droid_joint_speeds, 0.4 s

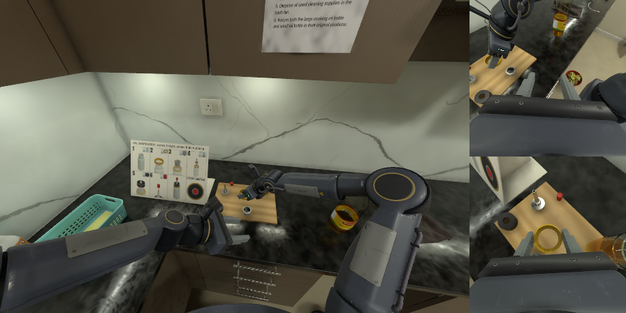R joints 19 41 38 102 125 -23 4, 564 -71 89, 45 42 -79, 68 -73 0, 57. L joints -13 1 16 136 61 20 83, 316 -31 210, 29 -76 -58, -93 -37 2, 52. Torso joints 511. Base. Camera 60 -3 680, 80 -3 -59, -4 -100 0

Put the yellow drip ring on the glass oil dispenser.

[0.78, -0.31, 0.69, 0.05, 0.51, -0.40, -0.67, 0.51, 0.00, 0.00, 0.00, 0.00, 0.00, 0.00, 0.00, 0.52, 0.000, 0.000, 0.000, 0.000]
